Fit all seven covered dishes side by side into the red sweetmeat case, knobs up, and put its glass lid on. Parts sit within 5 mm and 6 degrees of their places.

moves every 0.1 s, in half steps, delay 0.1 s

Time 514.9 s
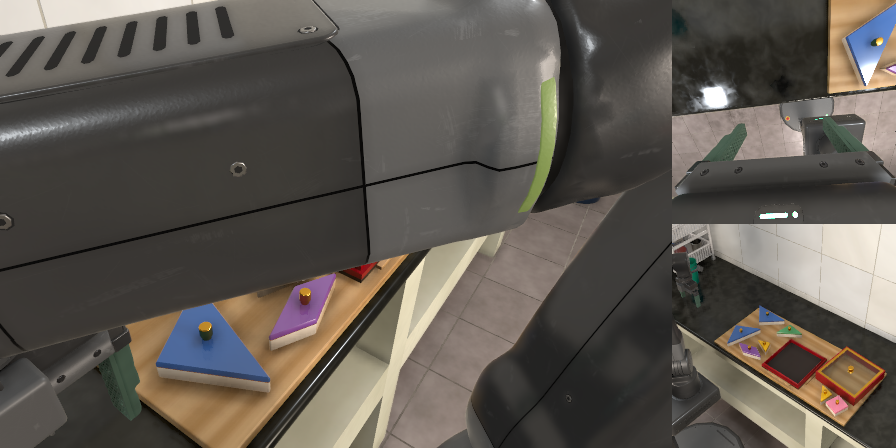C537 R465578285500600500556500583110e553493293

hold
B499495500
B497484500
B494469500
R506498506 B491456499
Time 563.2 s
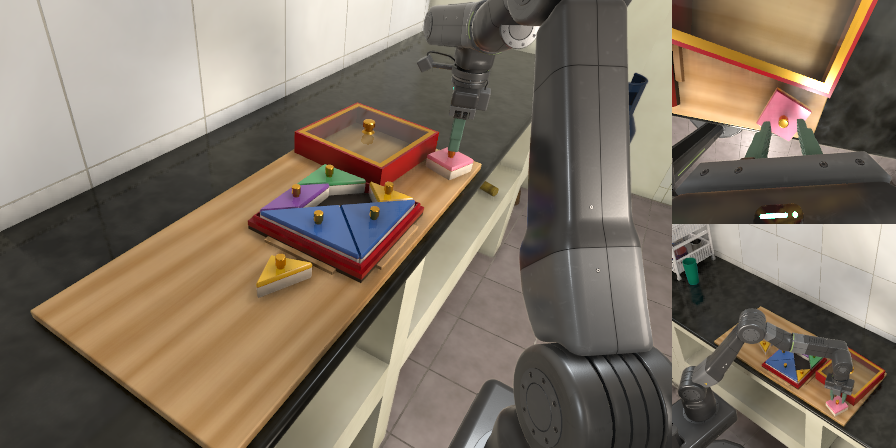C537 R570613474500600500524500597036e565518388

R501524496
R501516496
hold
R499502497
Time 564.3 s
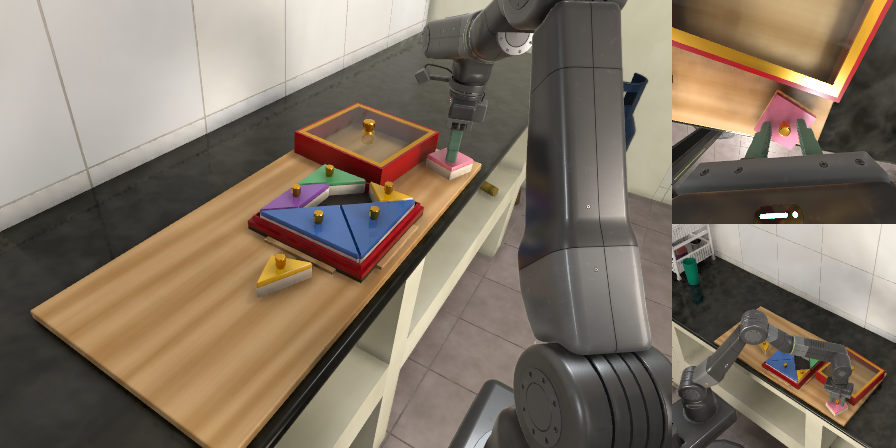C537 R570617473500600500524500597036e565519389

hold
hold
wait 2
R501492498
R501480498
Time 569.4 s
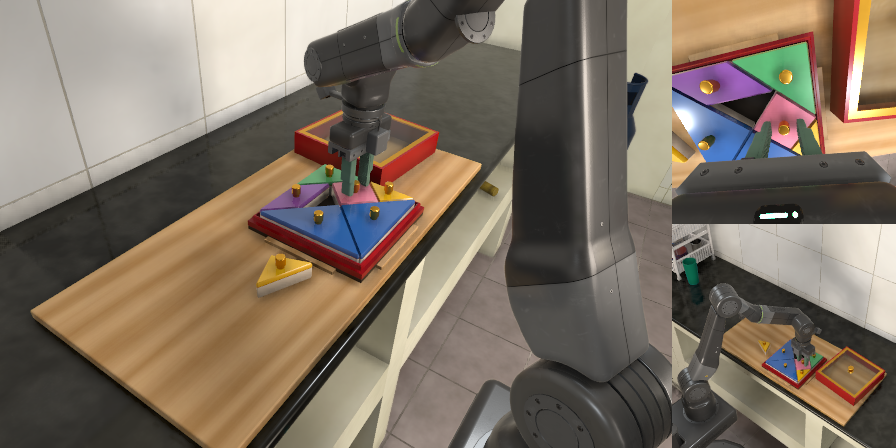C537 R519612431500600500562500578035e548504359

R482448465500478500500
R469454440500462500500
R457468417500448500500
R451482405500442500500
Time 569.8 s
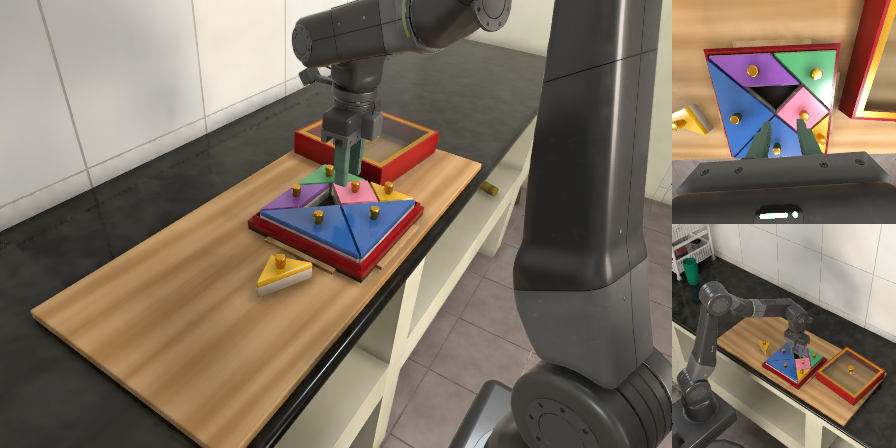C537 R512603419500600500539500592035e551499348

R449494402500440500500
R449502402500440500500
R449508404499440502500
R449514408497442501500
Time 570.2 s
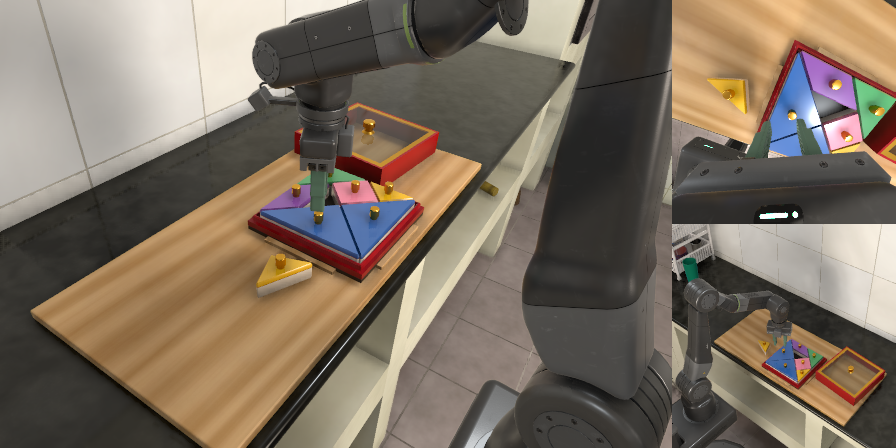C537 R501603398500600501494499600035e552496337

R454520414498446499500
R464524430500456500500
R474524450499468502500
R486520472499482502500
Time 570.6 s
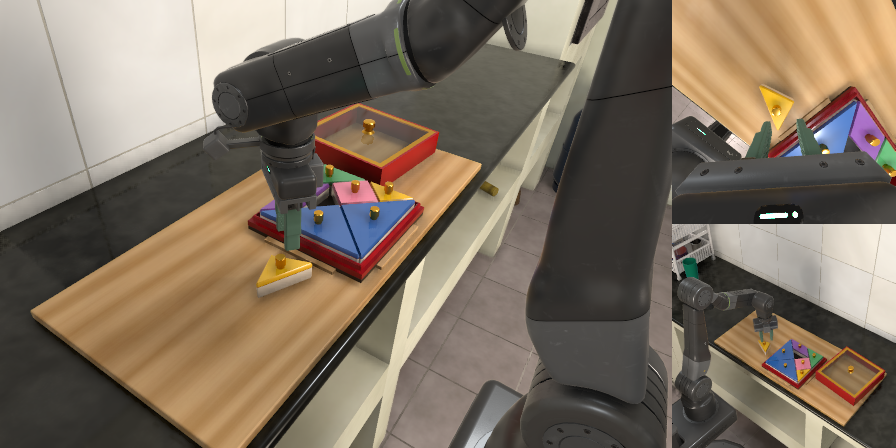C537 R493608383500600501463500593035e550496333

R494514487
R499506496
hold
hold
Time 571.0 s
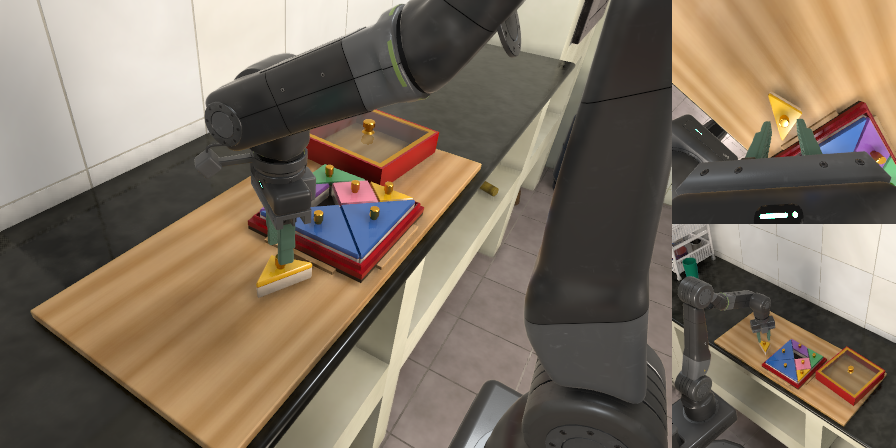C537 R491610381500600500458500591035e548497333

R502500501500498500500
hold
R501504498
R501514498
R500522500500502500500
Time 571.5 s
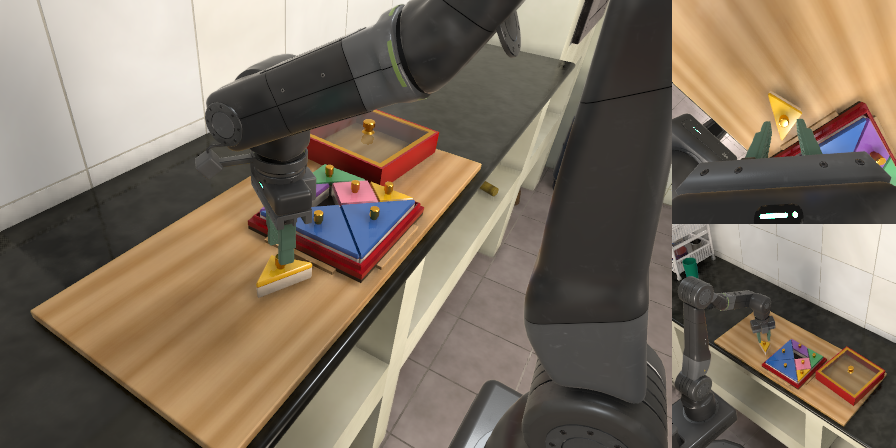C537 R491611381500600500457500590035e548497333

R502526501
R503522499
R501514498
hold
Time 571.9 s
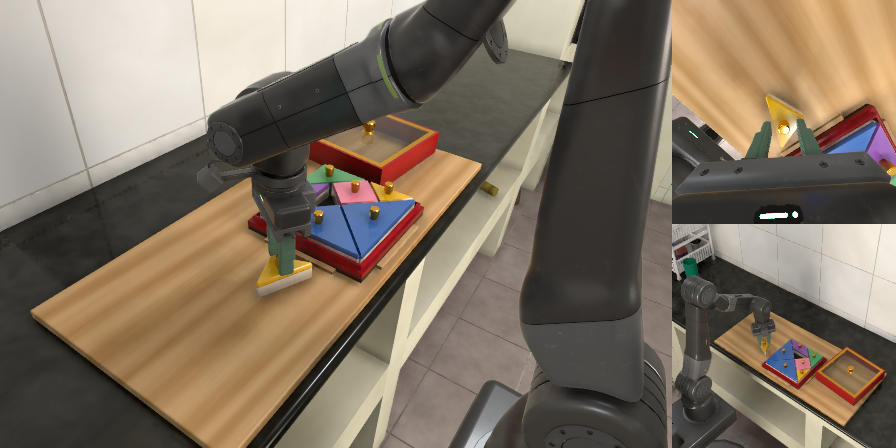C537 R491616381500600500458500591035e544498335

R502500501
hold
hold
hold
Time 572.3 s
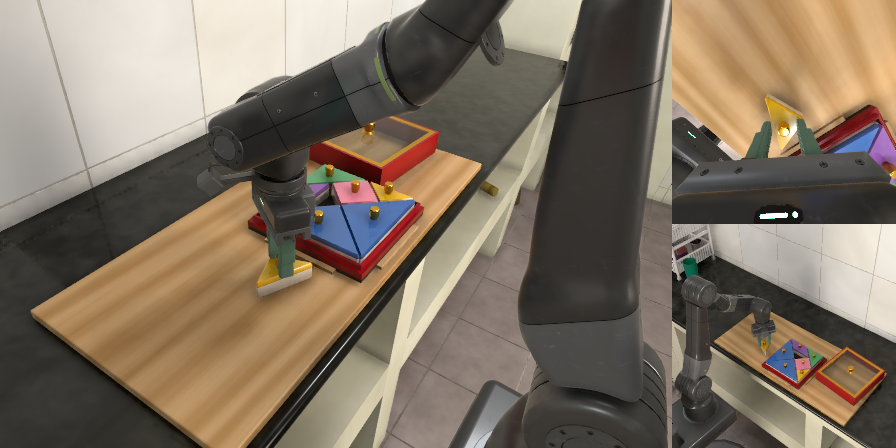C537 R491617381500600500458500591035e544498335

hold
hold
hold
R502500501
hold
hold
hold
R501498498500500500464
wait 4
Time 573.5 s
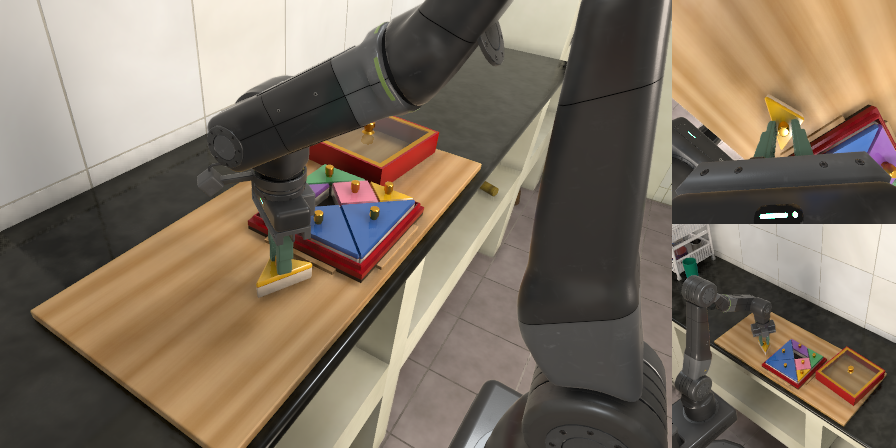C537 R491617381500600500458500591015e544498335

hold
R502492501
R503478503500504500500
R505460510500518500500
R510444522500540500500
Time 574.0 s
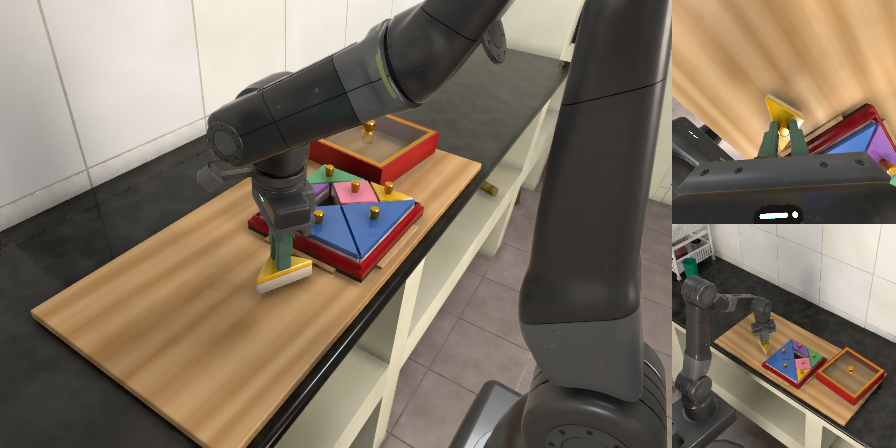C537 R491614382500600500461500592015e547497334

R512440533500562500500
R514450542500576500500
R515462547500582500500
R516470547500584500500
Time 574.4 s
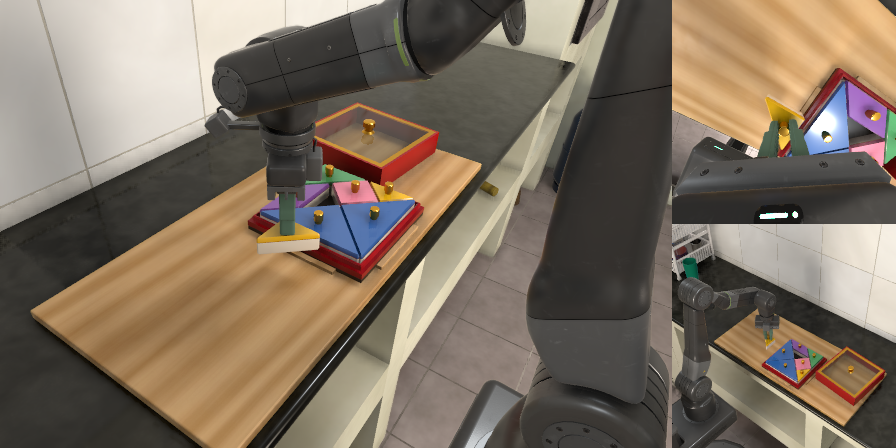C537 R494602390500600500509500600015e551496335

R517476545500584500500
R517480545500584500500
R516484547500584500500
R515488547500584500500
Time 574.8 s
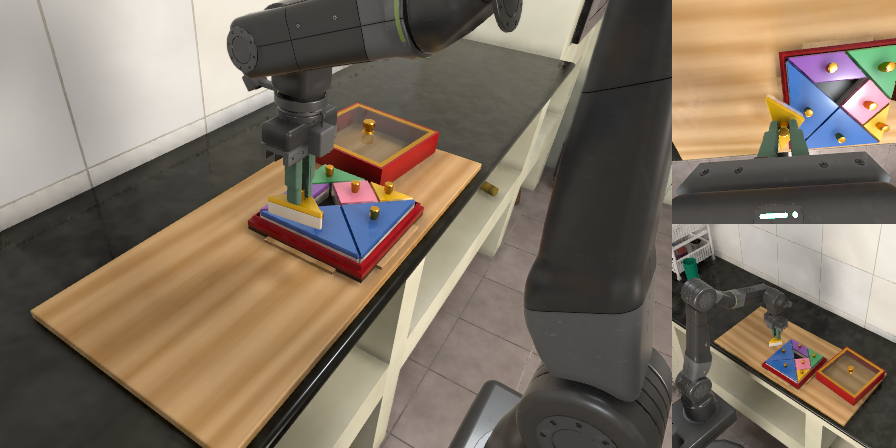C537 R497597400500600500567500574015e551497338

R515492547500584500500
R517496545500584500500
R517500545501584498500
R517502545501584498500
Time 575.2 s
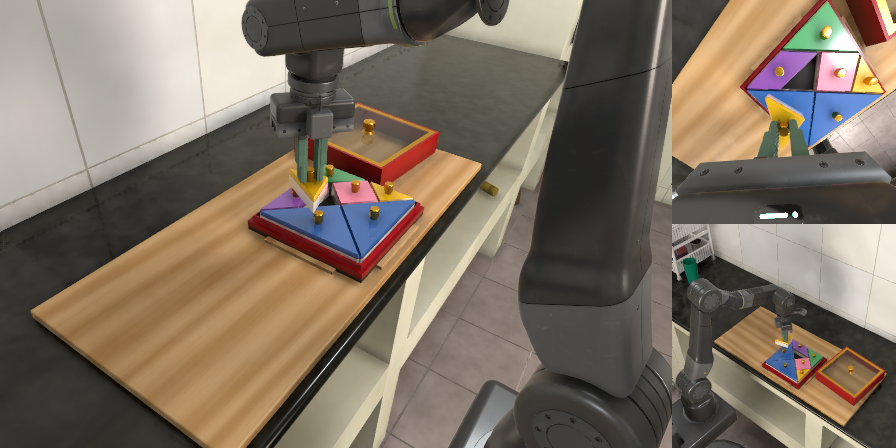C537 R501596411500600499598500519015e549498344

R515510545500584500500
R515516545502584501500
R514526540502576501500
R512536533500562500500
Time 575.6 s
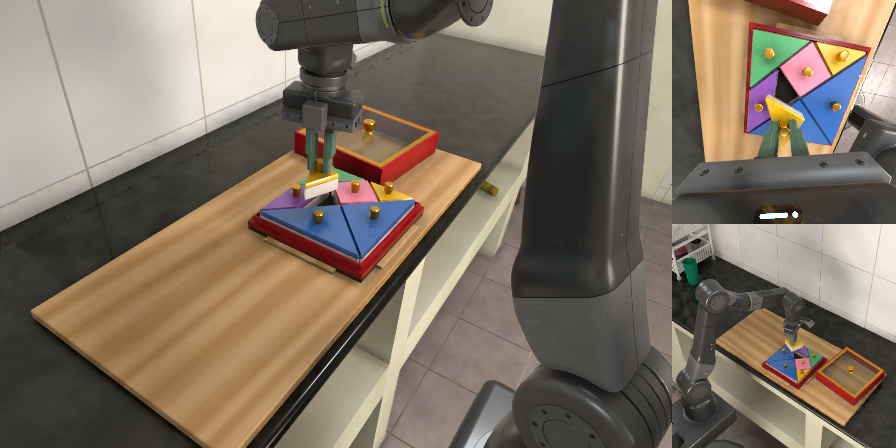C537 R504599421500600499590500457015e547501350

R508534521500540500500
R504524508502518501500
R503512499502506501500
hold
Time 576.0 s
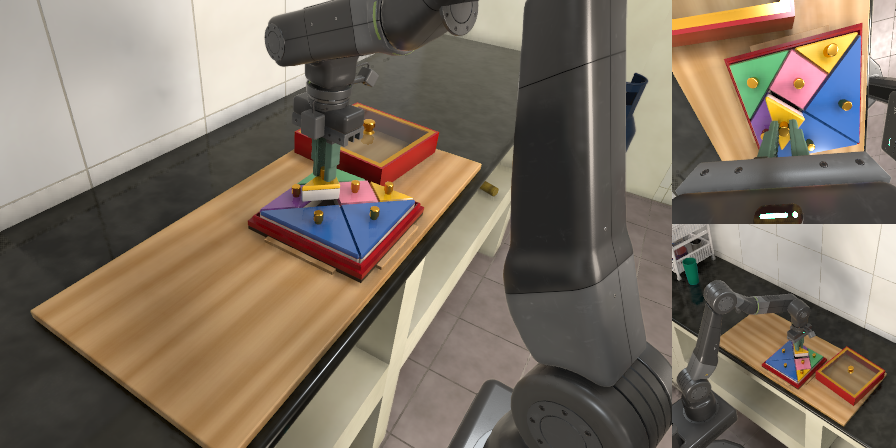C537 R505606425500600500576500435015e545503354

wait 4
R501498496
hold
R501498496
hold
hold
R503500497
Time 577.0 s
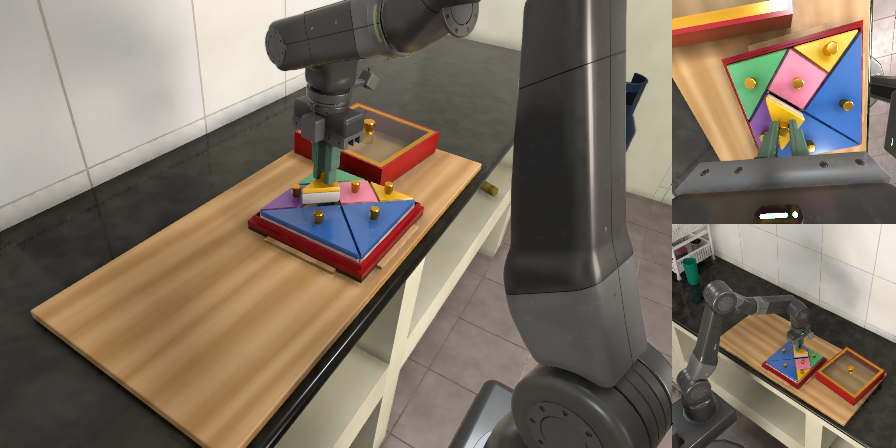C537 R505606425500600500576500435015e545503354

R503506497
R501512498
R501516498
R501520498
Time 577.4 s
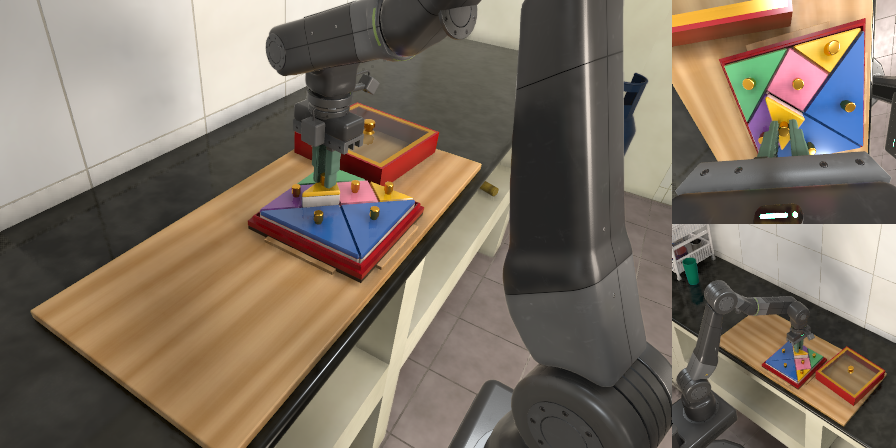C537 R505608425500600500576500435015e544503355

R503520499
R503520497
R501518496
R501512498
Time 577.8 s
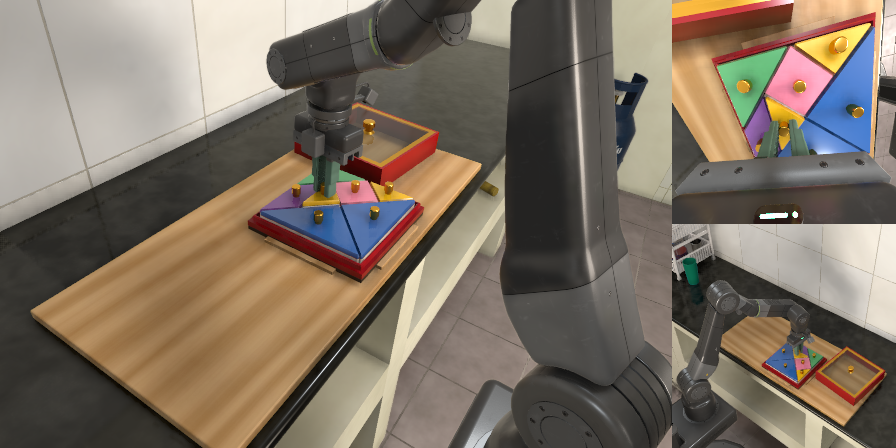C537 R505613425500600500576500435015e543504356

R501504498
R501500498
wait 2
R501498498500500500531
hold
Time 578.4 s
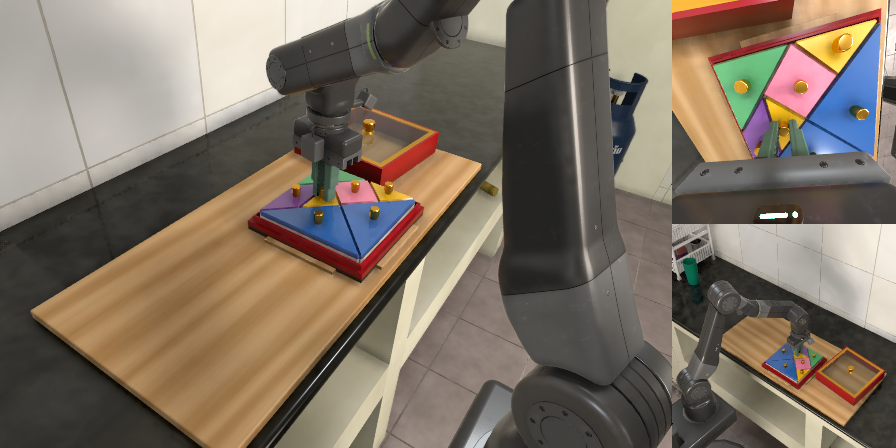C537 R505615425500600500576500435015e542505357

hold
hold
hold
hold
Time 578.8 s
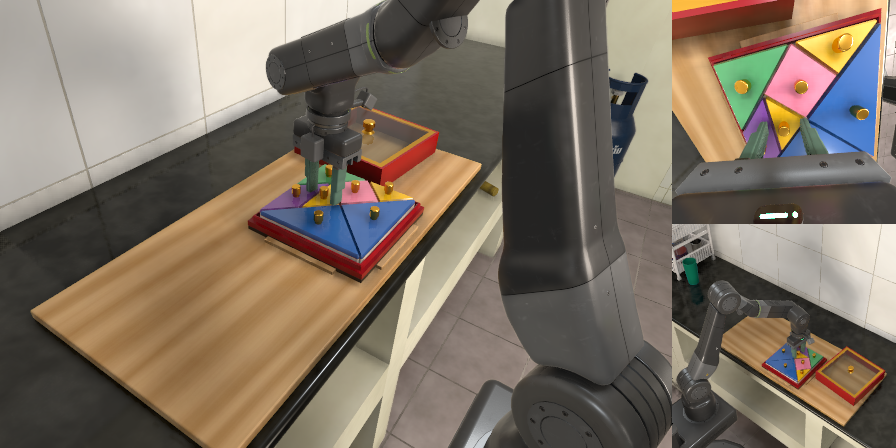C537 R505615425500600500576500435046e542505357

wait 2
R504486501
R506472508
R513458531500496500500
R522452557500492500500
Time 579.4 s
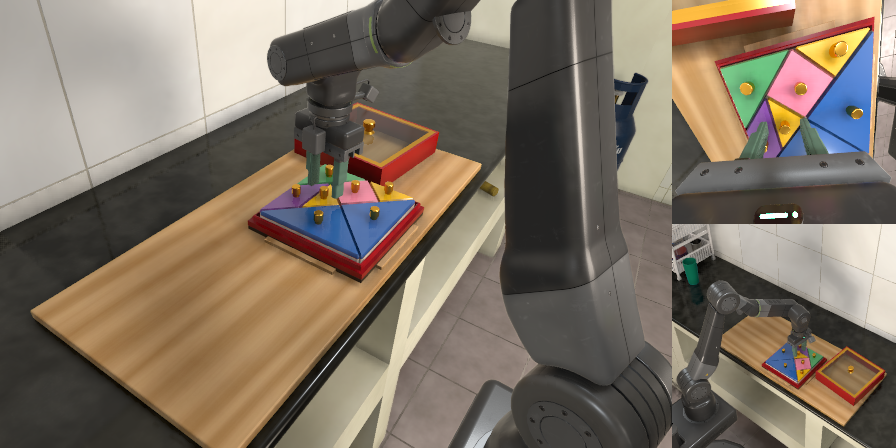C537 R506609428500600500577500436046e544504357

R531458581500490500500
R535466595500488500500
R537474600500486500500
R537480600501486498500
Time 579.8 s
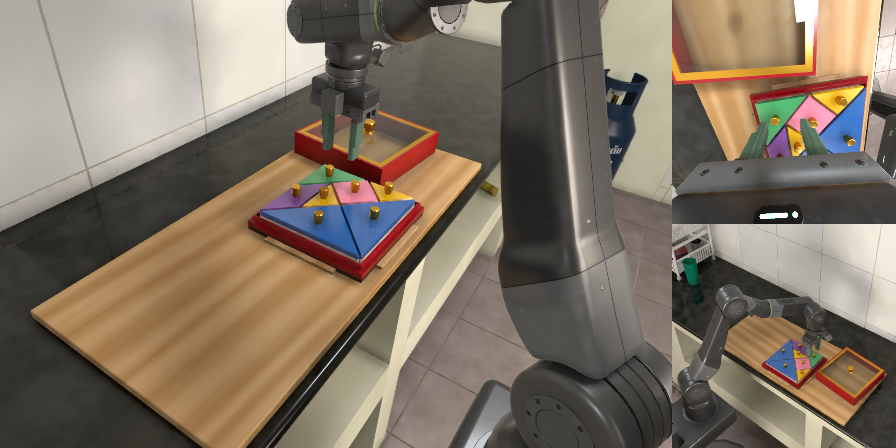C537 R512602446500600499581500442046e544507365

R537488602503486499500
R537494602502488501500
R537498600500488500500
R536504598500486500500
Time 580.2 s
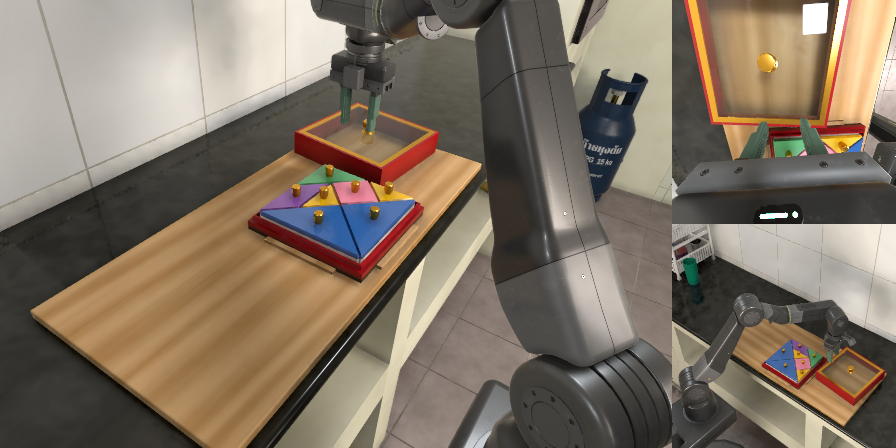C537 R522600472500600499588500452046e544520385

R528510582503488499500
R522514562503492499500
R512514533
R508512513502498501500
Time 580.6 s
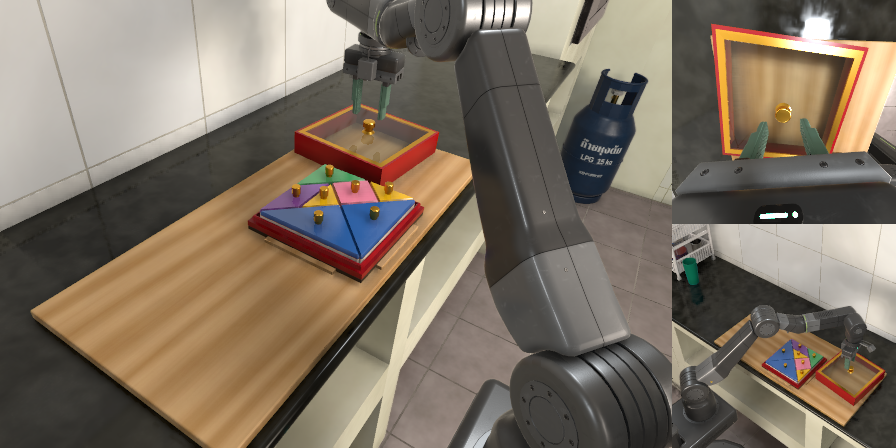C537 R526603486501600499590499457046e544530395

hold
R501500498
hold
hold
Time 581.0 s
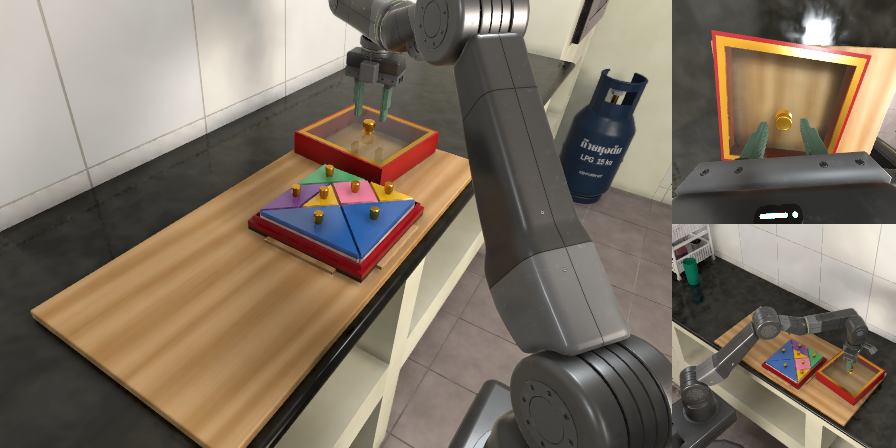C537 R527604487500600500591500458046e545532397

R499508496
R499520496
R499526496
R499524496
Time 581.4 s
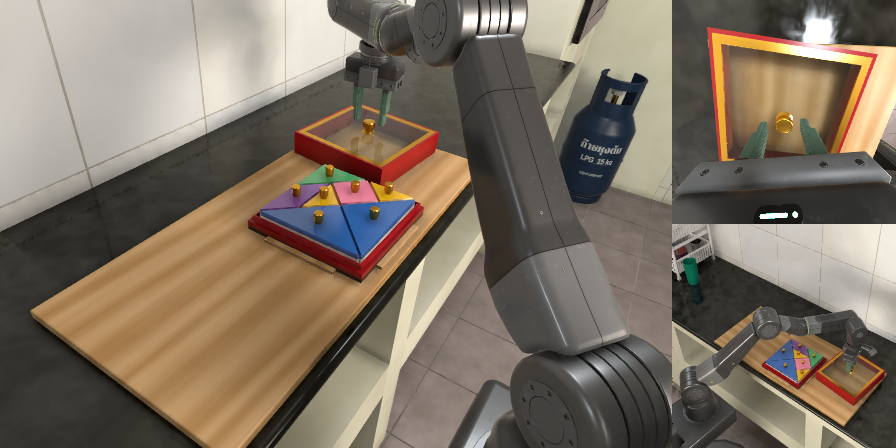C537 R527608487500600500591500458046e544532397

R501516498
R501508498
hold
hold
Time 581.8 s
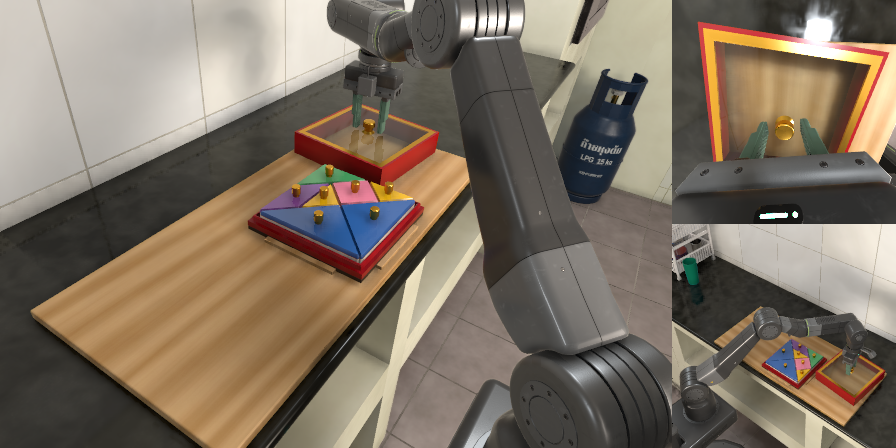C537 R527611487500600500591500458046e544533397

hold
R501498496500500500460
R501498496500500500460
R501498496500500500460
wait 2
R501498498500500500471
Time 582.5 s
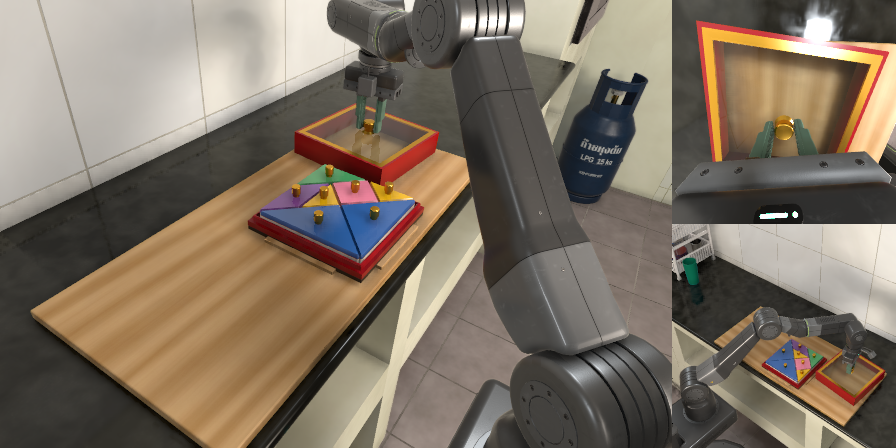C537 R527611487500600500591500458025e544533397

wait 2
R501490498
R501478498
R498454487
R493430468502498501500
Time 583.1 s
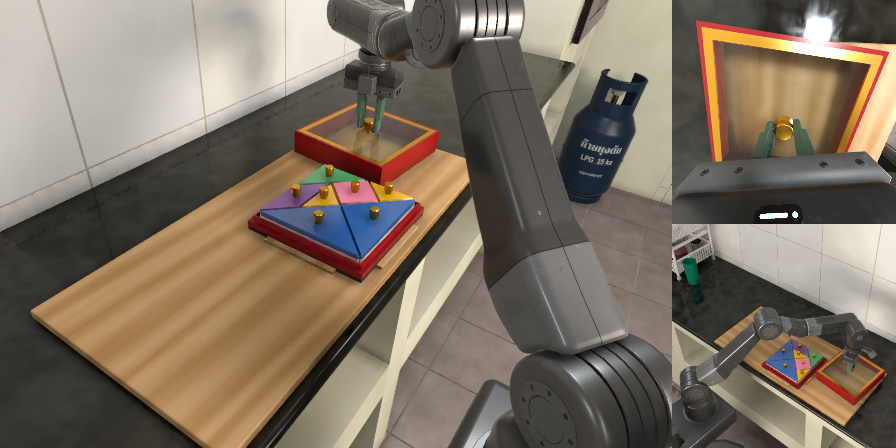C537 R527610487500600499591499458025e544533397

R490416444
R486420424500498500500
R482430412500496500500
R480438405500494500500
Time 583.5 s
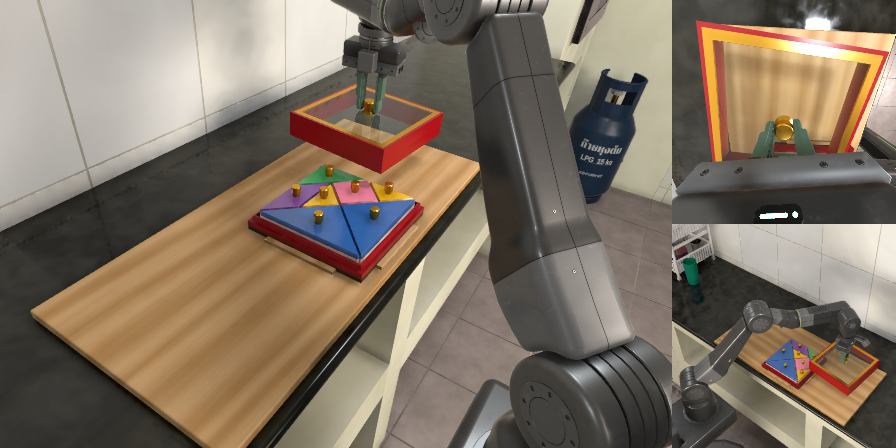C537 R525595476500600500591500459025e546521387

R481446402
R480454397500496500500
R477462394500496500500
R478470392500496500500
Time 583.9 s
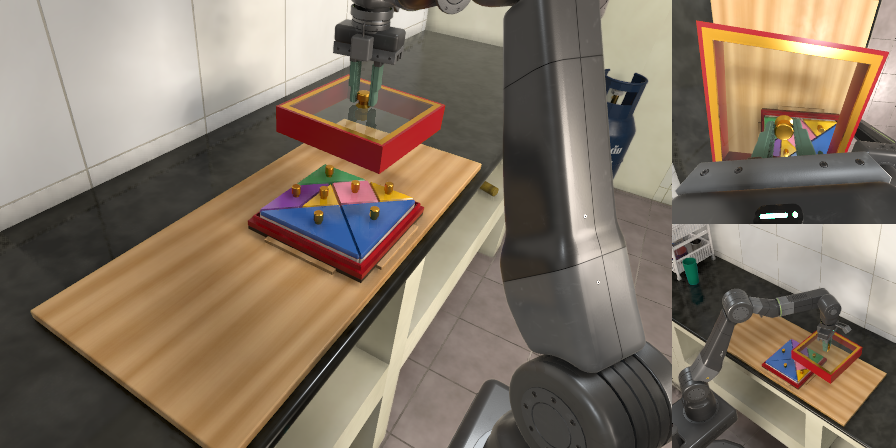C537 R520583455500600500593500462025e548508368

R478486392497494501500
R478504392497494501500
R480530403500496500500
R484560424
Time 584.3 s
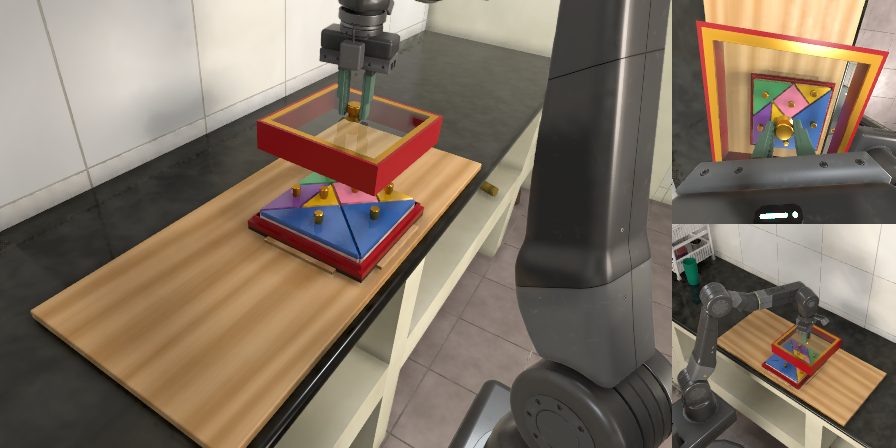C537 R514582429500600500594500466025e553498347

R490574451498498499500
R497570478
R501554492
R503532497
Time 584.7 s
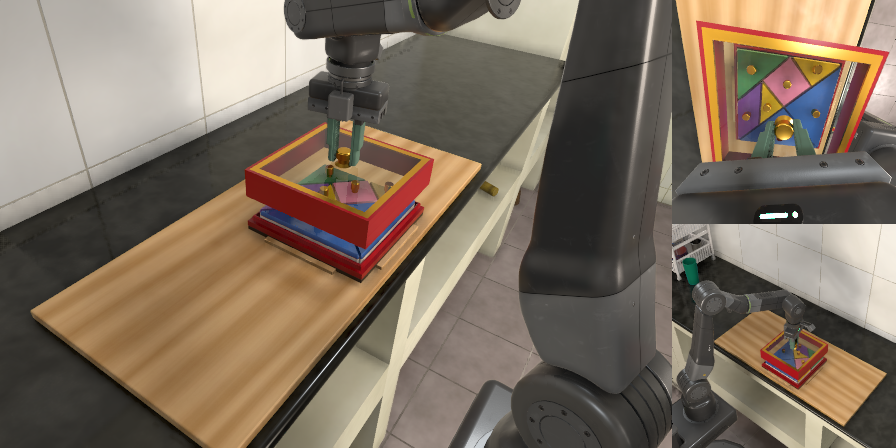C537 R512598421500600500594500467025e551499348

R503510499
hold
R501496496
hold
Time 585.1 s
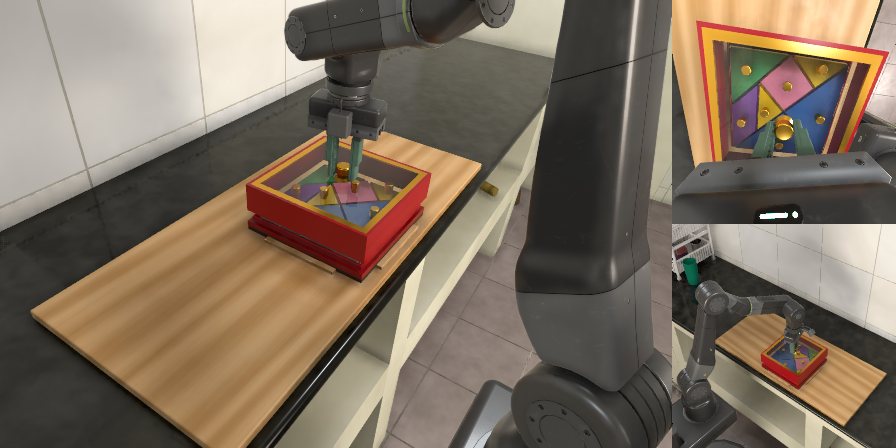C537 R512601421500600499594500467025e551499348

hold
R501498498
R501502498
R501510498
R501514498
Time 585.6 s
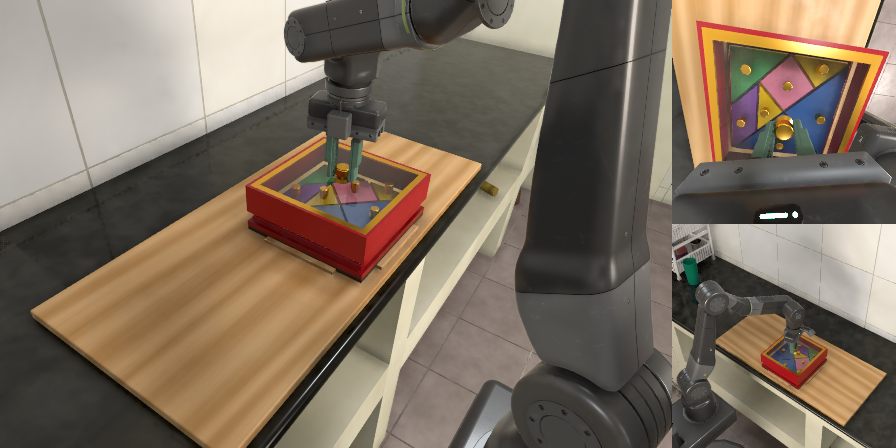C537 R512602421500600499594500467025e550500349

R501516498
R501514496
R501510496
R503504499
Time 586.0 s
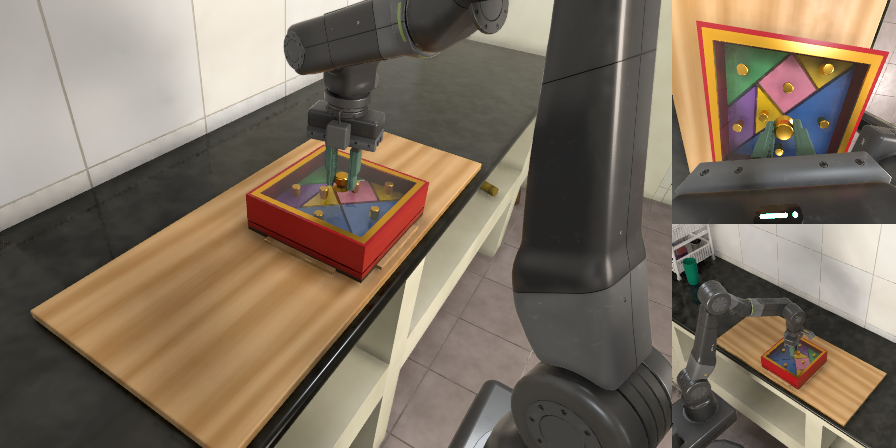C537 R512607420500600499594500467025e549500350

R503500499
R503498499
hold
hold
R501500498500500500530
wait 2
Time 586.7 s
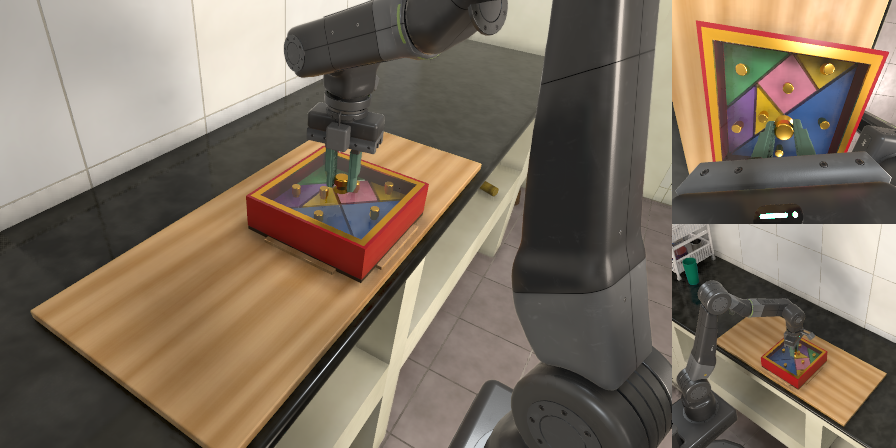C537 R512607420500600499594500467025e549500350

hold
hold
hold
R503492497
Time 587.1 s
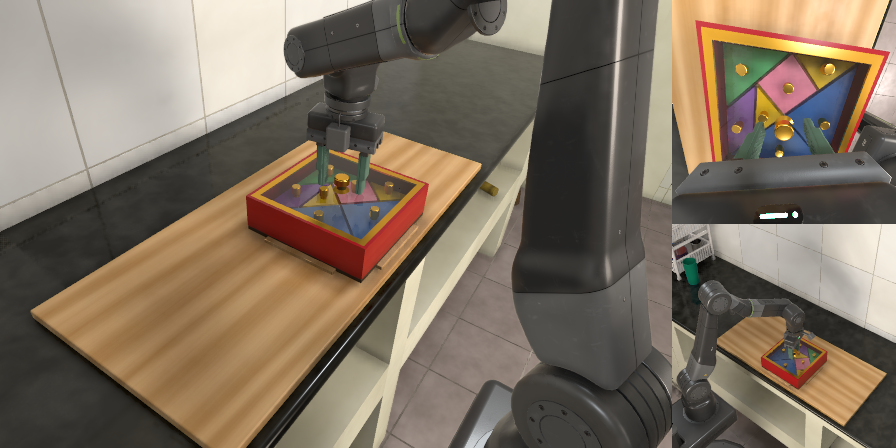C537 R512607421500600499594499467055e549500350

R503478497
R501456498
R501434498
R501422498
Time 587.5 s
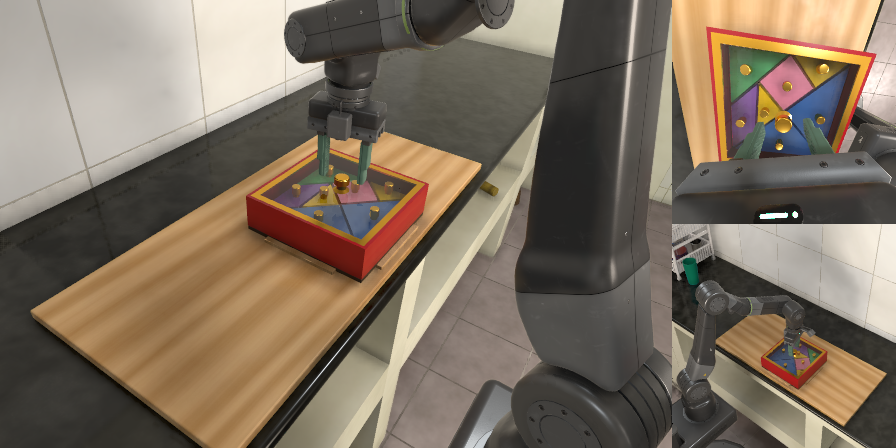C537 R512598420500600499594500467055e552499347

R501418498
R501430498
R501450498
R501472498
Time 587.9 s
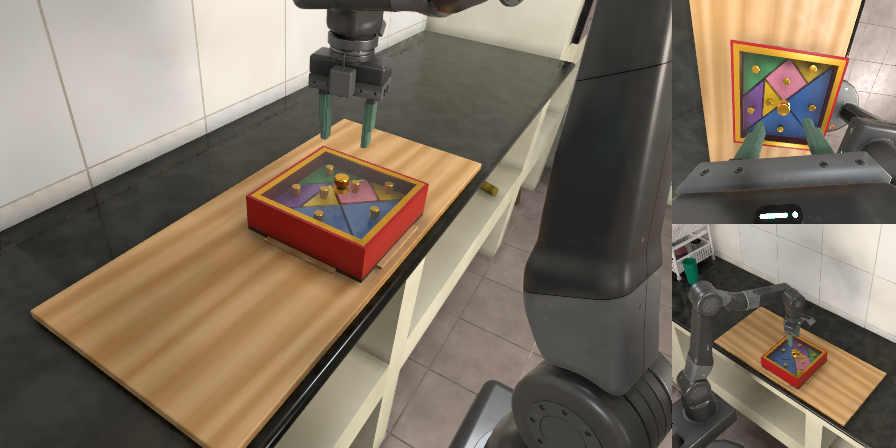C537 R512584420500600500594500467055e555497344

R501488498
hold
hold
hold
